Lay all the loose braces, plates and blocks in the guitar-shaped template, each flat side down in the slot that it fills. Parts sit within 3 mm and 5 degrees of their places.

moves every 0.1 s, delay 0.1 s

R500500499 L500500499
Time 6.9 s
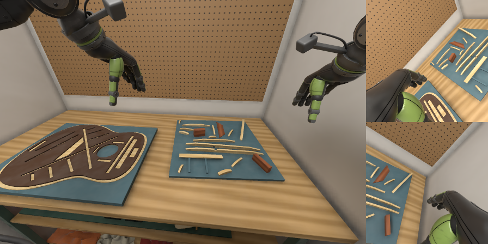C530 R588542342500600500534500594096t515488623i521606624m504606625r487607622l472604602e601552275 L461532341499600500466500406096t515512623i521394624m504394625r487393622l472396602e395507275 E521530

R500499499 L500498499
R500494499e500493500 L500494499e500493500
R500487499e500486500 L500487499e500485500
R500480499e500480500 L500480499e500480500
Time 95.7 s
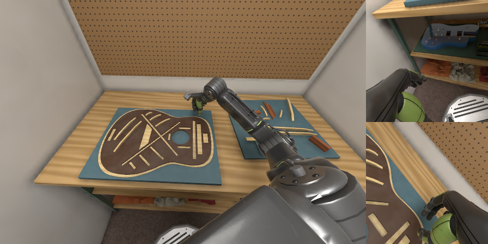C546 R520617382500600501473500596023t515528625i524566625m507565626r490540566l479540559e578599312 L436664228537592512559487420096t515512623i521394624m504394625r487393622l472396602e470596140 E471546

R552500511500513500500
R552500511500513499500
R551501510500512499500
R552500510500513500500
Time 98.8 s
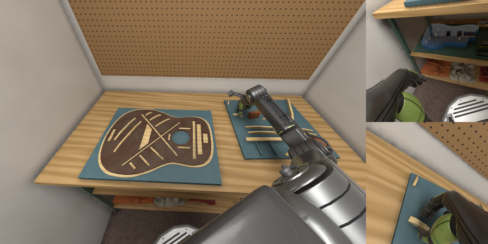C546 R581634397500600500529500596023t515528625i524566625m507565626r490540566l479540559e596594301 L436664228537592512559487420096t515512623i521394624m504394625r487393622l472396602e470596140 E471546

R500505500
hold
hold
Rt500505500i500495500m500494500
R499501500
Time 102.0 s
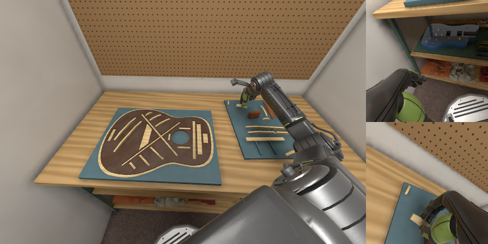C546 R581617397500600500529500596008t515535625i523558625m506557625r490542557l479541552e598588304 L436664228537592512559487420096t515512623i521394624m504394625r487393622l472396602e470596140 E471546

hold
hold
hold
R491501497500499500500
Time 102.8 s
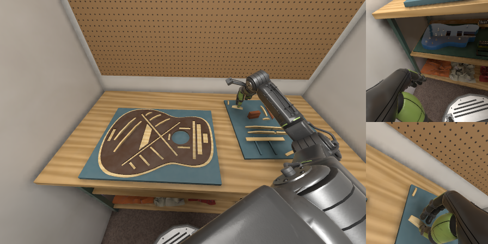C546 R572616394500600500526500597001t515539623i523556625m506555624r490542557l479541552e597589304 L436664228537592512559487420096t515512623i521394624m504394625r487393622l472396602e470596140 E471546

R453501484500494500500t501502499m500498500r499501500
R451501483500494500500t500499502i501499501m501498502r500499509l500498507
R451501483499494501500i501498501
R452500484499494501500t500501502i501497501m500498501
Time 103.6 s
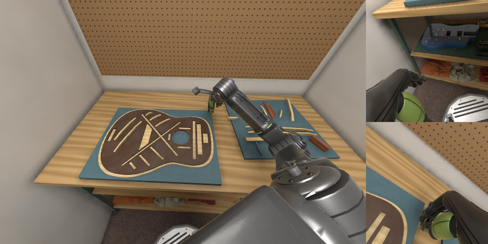C546 R533616381499600500510500600000t515542624i523552625m506551625r490540565l478539558e585597309 L436664228537592512559487420096t515512623i521394624m504394625r487393622l472396602e470596141 E471546

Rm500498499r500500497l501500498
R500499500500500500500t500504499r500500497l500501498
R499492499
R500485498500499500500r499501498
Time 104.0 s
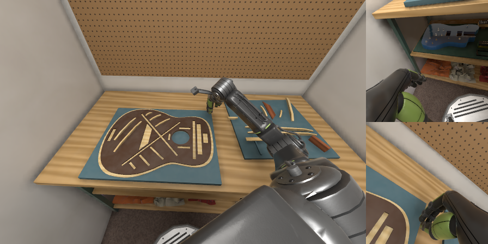C546 R533616381499600500510500599000t515542624i524552625m506551625r490540561l479540555e584598309 L436664228537592512559487420096t515512623i521394624m504394625r487393622l472396602e470596141 E471546

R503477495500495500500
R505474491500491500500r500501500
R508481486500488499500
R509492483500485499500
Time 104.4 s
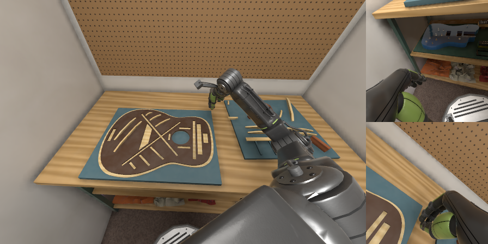C546 R534606378499600500501500600000t515543624i524552625m506551625r490541561l479540555e586594310 L436664228537592512559487420096t515512623i521394624m504394625r487393622l472396602e470596140 E471546

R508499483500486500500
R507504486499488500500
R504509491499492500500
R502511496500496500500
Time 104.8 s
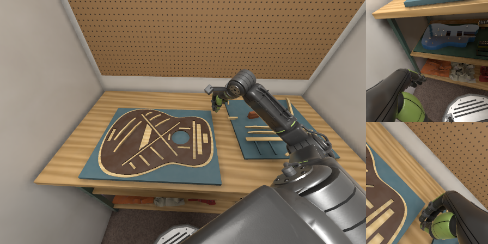C546 R538606371500600500482500598000t515543624i524552625m506551625r490541561l479540555e595591304 L436664228537592512559487420096t515512623i521394624m504394625r487393622l472396602e470596141 E471546

R501508499
R500503500
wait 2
Rt500502499i500501501m500497498
Rt499490502i501513503m499493492
Rt499473503i499528504m498487475r500499501l500500501
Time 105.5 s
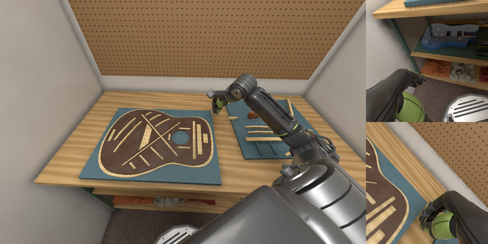C546 R539608371500600500480500598000t515543624i524553625m506551625r490541561l479540555e597592302 L436664228537592512559487420096t515512623i521394624m504394625r487393622l472396602e470596141 E471546

Rt498461502i494543500m499490460r500499503l500499502
Rt501459497i492537496m501501461r500499505l501498503
Rt501471495i494523495l501499503
Ri496510496m501504492l500500502
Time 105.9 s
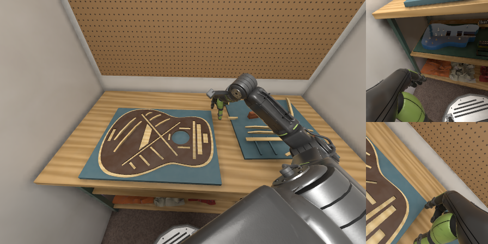C546 R539608371500600500480500598049t514503627i519596627m505539583r490540564l479539557e597592302 L436664228537592512559487420096t515512623i521394624m504394625r487393622l472396602e470596141 E471546

Rt500494498m500501498
Rl500500501
hold
R500501500500498499500t500517501i500489500
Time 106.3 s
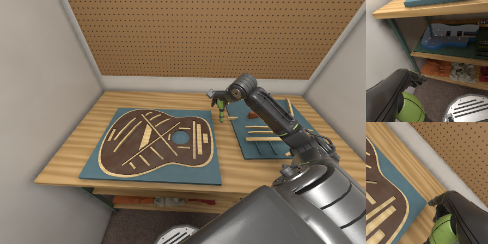C546 R539608371500600500480500598069t515488623i515602625m506543574r490540566l479539559e597592302 L436664228537592512559487420096t515512623i521394624m504394625r487393622l472396602e470596141 E471546

R502501502500496498500
R505501504501493496500t500514501i500489500
R507501505502490494500
R508501505502488492500t500505500i500496500m500500499
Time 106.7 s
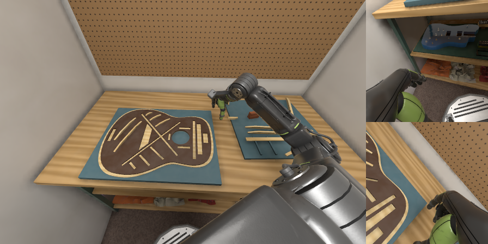C546 R540608372503600501474500597047t515505624i515590625m506543574r490540566l479539559e598591302 L436664228537592512559487420096t515512623i521394624m504394625r487393622l472396602e470596141 E471546

R509500506503486491500t499500500i500498500m500501500
R510500507504485492500t500499500
R511501506505484492500
R511501506505484492500
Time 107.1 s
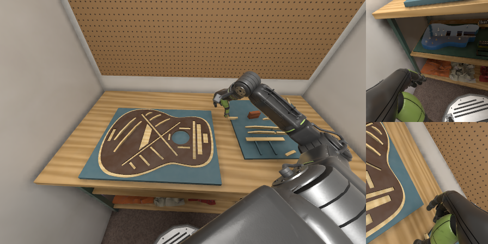C546 R545608375515599507455500589044t515507625i515587626m506544574r490540566l479539559e601586301 L436664228537592512559487420096t515512623i521394624m504394625r487393622l472396602e470596141 E471546

R511501506505485492500
R511501507506485492500
R511501506507484493500
R511501506507485493500
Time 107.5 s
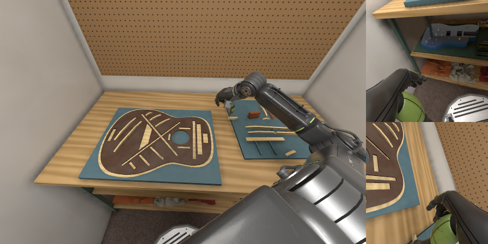C546 R551608378524594522433500574044t515506625i515587626m506544574r490540566l479539559e606581297 L436664228537592512559487420096t515512623i521394624m504394625r487393622l472396602e470596141 E471546

R512502506507485494500
R512502506507485494500
R512502506508485494500
R511503506508484495500
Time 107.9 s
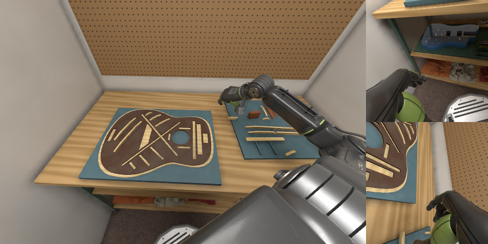C546 R557608382526589538418500557044t515506625i515587626m506544574r490540566l479539559e609582293 L436664228537592512559487420096t515512623i521394624m504394625r487393622l472396602e470596141 E471546

R511504506508484495500
R512504506508484496500
R513506506509485496500
R513508506509485497500
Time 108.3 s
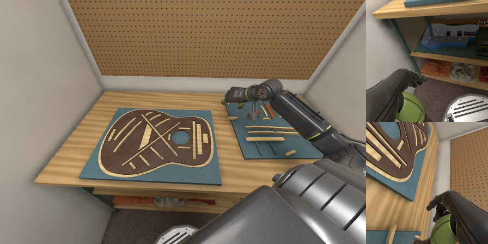C546 R561609384522582552408500539044t515506625i515587626m506544574r490540566l479539559e610584289 L436664228537592512559487420096t515512623i521394624m504394625r487393622l472396602e470596141 E471546

R513509506509484497500
R513512507510484498500
R513516507510485498500
R512521506509486499500
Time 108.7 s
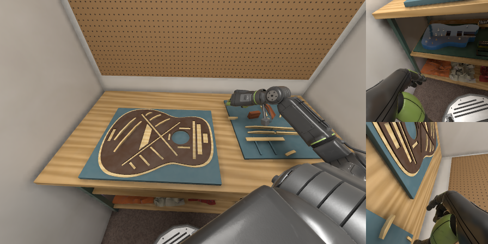C546 R568614388509572569401500514044t515506625i515587626m506544574r490540566l479539559e609590284 L436664228537592512559487420096t515512623i521394624m504394625r487393622l472396602e470596141 E471546

R510527505508489499500
R506528503505493499500
R502522502502496500500
R500513501
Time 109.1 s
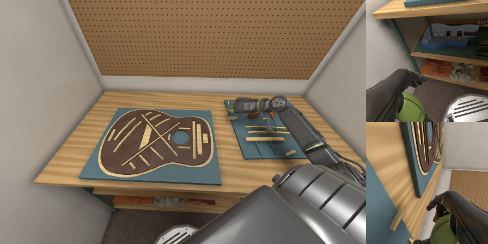C546 R571623390500565576400500501044t515506625i515587626m506544574r490540566l479539559e606596283 L436664228537592512559487420096t515512623i521394624m504394625r487393622l472396602e470596141 E471546

R500506500
hold
hold
hold
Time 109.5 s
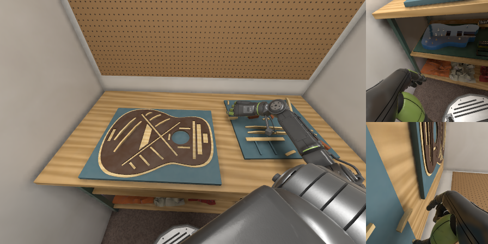C546 R571626390499565576400499499044t515506625i515587626m506544574r490540566l479539559e605598283 L436664228537592512559487420096t515512623i521394624m504394625r487393622l472396602e470596141 E471546

R500506501501502499500
R501512501502504499500
R500515501
R500514501
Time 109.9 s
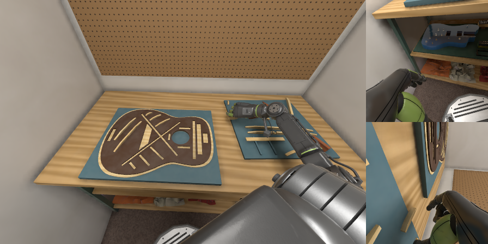C546 R572630390502564577400500503044t515506625i515587626m506544574r490540566l479539559e604599282 L436664228537592512559487420096t515512623i521394624m504394625r487393622l472396602e470596141 E471546

R500514501
R499513500
R499511500
R500509500
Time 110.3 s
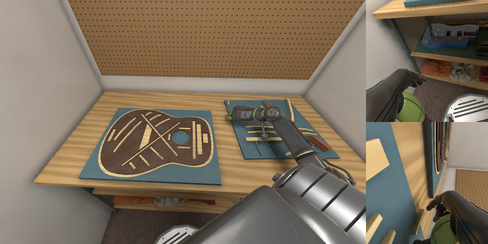C546 R572635391502564577400500503044t515506625i515587626m506544574r490540566l479539559e602602281 L436664228537592512559487420096t515512623i521394624m504394625r487393622l472396602e470596141 E471546

R500506500
hold
R499502501
hold
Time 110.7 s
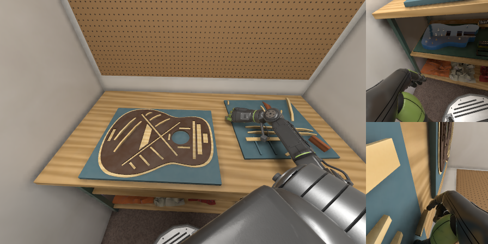C546 R572637391502564577400500503044t515506625i515587626m506544574r490540566l479539559e601603281 L436664228537592512559487420096t515512623i521394624m504394625r487393622l472396602e470596141 E471546

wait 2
Rt500504500i500496500
hold
Ri500496500
Rt500503500i500495500
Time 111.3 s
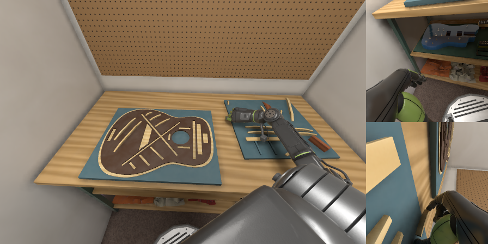C546 R572637391502564577400500503040t515509625i515584626m506544574r490540566l479539559e601603282 L436664228537592512559487420096t515512623i521394624m504394625r487393622l472396602e470596141 E471546

Rt500503500
Rt500499500i499500500
Rt500503500i500497500m500499499r500500499
Rt500507499i500493499m500500497r500500497l500500498
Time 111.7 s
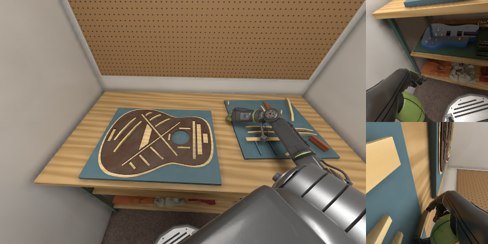C546 R572637391502564577400500503037t515510625i515581626m506544574r490540566l479539559e601603282 L436664228537592512559487420096t515512623i521394624m504394625r487393622l472396602e470596141 E471546

Rl501500497
Rt500508499i500492499m501500497r500500497
R499499500t500506500i500494500m501500497r500500497l501501497
R499498500t500502501i500498501m500500503r500500503l500500503
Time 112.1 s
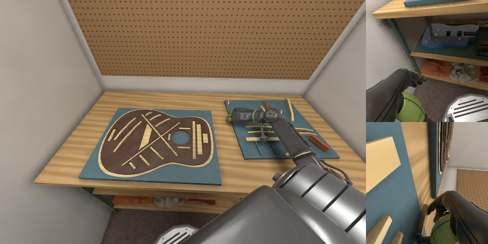C546 R572637391502564577400500503026t515517624i515574625m506544571r490540563l479539557e601603282 L436664228537592512559487420096t515512623i521394624m504394625r487393622l472396602e470596141 E471546

Rt500502501i500498501
Rt500503500i500496500
Rt500505500i500495500
Rt500505500i500495500
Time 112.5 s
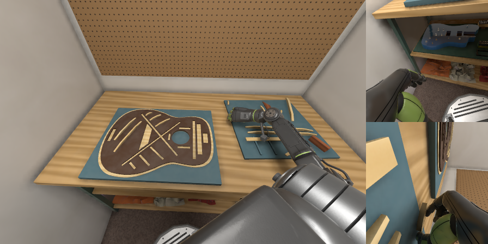C546 R572637391502564577400500503020t515521624i515570625m506544574r490540566l479539559e601603282 L436664228537592512559487420096t515512623i521394624m504394625r487393622l472396602e470596141 E471546

Rt500504500i500495500
Rt500504500i500495500
Rt499504500i500495500
Rt499504500i500495500
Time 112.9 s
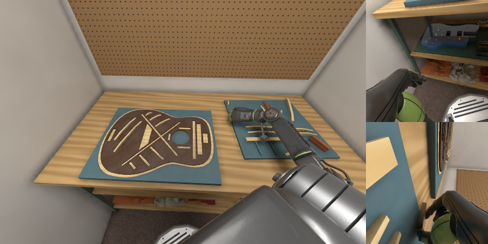C546 R572637391502564577400500503012t515527624i515564626m506544574r490540566l479539560e601603282 L436664228537592512559487420096t515512623i521394624m504394625r487393622l472396602e470596141 E471546

Rt500505500i501494500
Rt500505500i500494500
Rt500505500i500494500
R499496500t500505500i501494500
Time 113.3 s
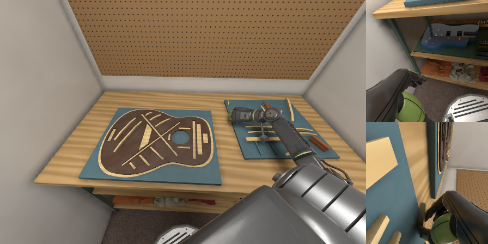C546 R572637391502564577400500503003t515532624i516557626m506544574r490540566l479539560e601603282 L436664228537592512559487420096t515512623i521394624m504394625r487393622l472396602e470596141 E471546

R499489500t500501500i500497499
R499479500t500505498i501493497m500500499r500500499l500500499
R499471500t501509497i501493497m500500497r500500497l500500497
R499467500i501496498l501500497
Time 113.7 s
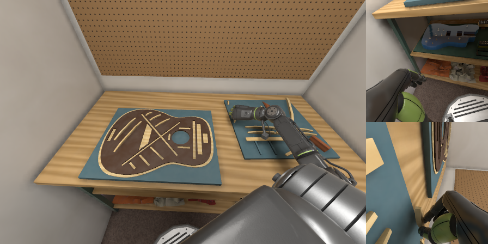C546 R572632391502564577400500503001t514532625i516552626m506544574r490540566l479539559e603601282 L436664228537592512559487420096t515512623i521394624m504394625r487393622l472396602e470596141 E471546

R499468500t502509497m500500497r500500497
R499474500m500500497r500500497l501501497
R498482500
R498490500i500497498m500500497r499500497l500500498
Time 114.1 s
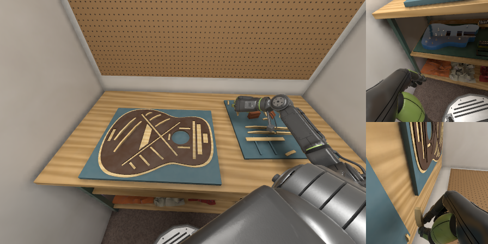C546 R572618391502563577400500503001t515532625i517551625m506544570r491540562l479539556e606595283 L436664228537592512559487420096t515512623i521394624m504394625r487393622l472396602e470596141 E471546

R499497500m500500497r499501498l500501498
hold
Rm500501497r500501499l500501499
hold
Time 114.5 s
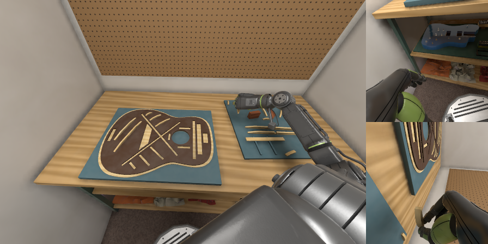C546 R572615391502563577400500503001t515532624i517551625m506544566r490541559l479541553e607594283 L436664228537592512559487420096t515512623i521394624m504394625r487393622l472396602e470596141 E471546

Rm500500499r500501499
B499499502
B495493512
B488483529
B482474546
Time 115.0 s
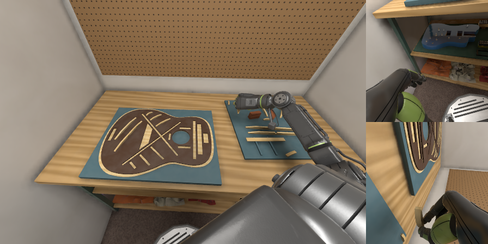C546 R571615391502563577400500502001t515532624i517551625m506544564r490542558l479541553e608594284 L437665227537592512559487420096t515512623i521394624m504394625r487393622l472396602e472596140 E471546

B478467556
B477466558
B479469553
B484476541
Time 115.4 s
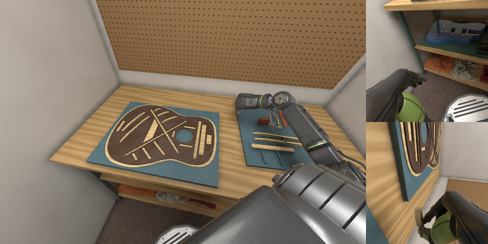C546 R572618398501563577400500501001t515532624i517551625m506544565r490542558l479541553e608597291 L439667233537592512560487421096t515512623i521394624m504394625r487393622l472396602e474599147 E471546

B491487524
hold
hold
hold
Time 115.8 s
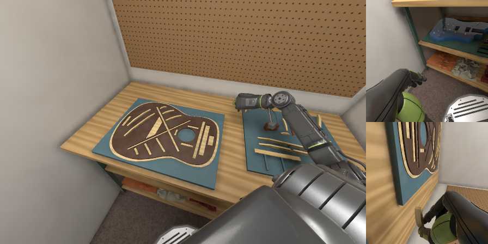C545 R573617394503563577400500504001t515532624i517551625m506544565r490542558l479541553e605595286 L434665233537592511557487419096t515512623i521394624m504394625r487393622l472396602e466598146 E471546

hold
hold
hold
hold
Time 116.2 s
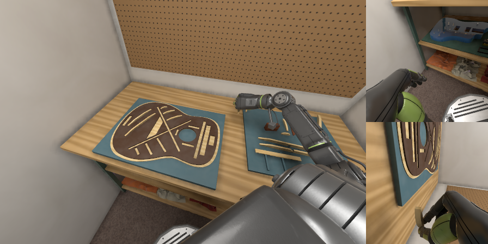C545 R572618394503563577400500503001t515532624i517551625m506544565r490542558l479541553e606597286 L436667232537592512558487420096t515512623i521394624m504394625r487393622l472396602e469599144 E471546

hold
R502501497500497500500t501505499i500499500
R505501494500494500500t500499500i500501500
R508501490500490500500t500498500i500502501
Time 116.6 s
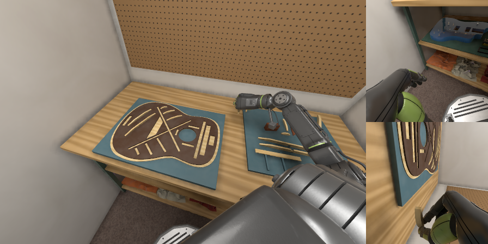C545 R572618394501563577400500501001t515532624i517551626m506544565r490542558l479541553e607597286 L436667232537592512558487420096t515512623i521394624m504394625r487393622l472396602e469599144 E471546

R510501487499487500500t500496500i499504501
R512500486499485500500t500491500i498514501m500500502r500500502l500500502
R514500485500483499500t500480499i498524499m500499505r500499504l500499504
R514501484500482499500t500473499i499528499m500499507r500500504
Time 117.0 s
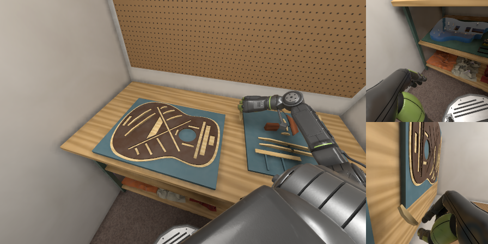C545 R576618388487564576401500483009t515527625i516556627m506544565r490542558l478541553e607597286 L436667232537592512558487420096t515512623i521394624m504394625r487393622l472396602e469599144 E471546

R514502484499482500500t500482500i500524499r500500503l500499504
R514504484499482500500t500495500i500513500m500500504r500500502l501499503
R514508485499483500500t500503500r500500502
R512515487499485499500t500503500m500500502r500500502
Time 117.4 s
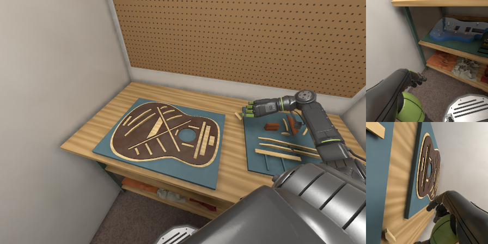C545 R582620380465564569411500455046t515504624i515587626m506543573r490541563l479539559e608594289 L435667232537592512558487420096t515512623i521394624m504394625r487393622l472396602e469599144 E471546

R509521490499488499500l500500501
R504520495r500499501
R501516498500498500500r500499501
R500510499
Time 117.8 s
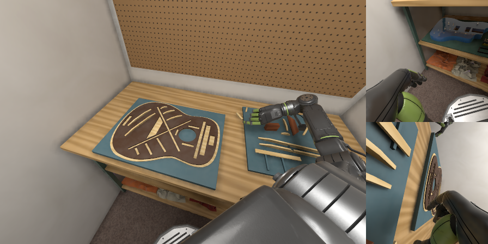C545 R585627376456564563418500443045t515506624i515588626m506543574r490540565l479539560e606594292 L435667232537592512558487420096t515512623i521394624m504394625r487393622l472396602e469599144 E471546

Ri500499500e502497500
hold
hold
R498499501499503499500t500505500i500496500
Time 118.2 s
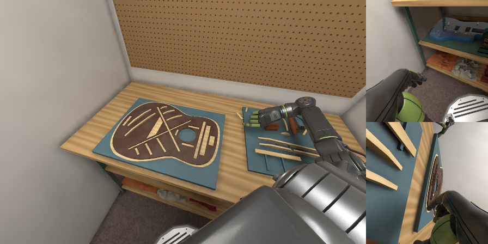C545 R586629376456564563418500442044t515506624i515587626m506543574r490540566l479539560e607593292 L435667232537592512558487420096t515512623i521394624m504394625r487393622l472396602e469599144 E471546

R497497502498506499500t500511500i500490500
R497497503498510498500t500511500i500490500
R497497503497514498500t500510500i500489500
R496497503497516498500t500509500i500487500
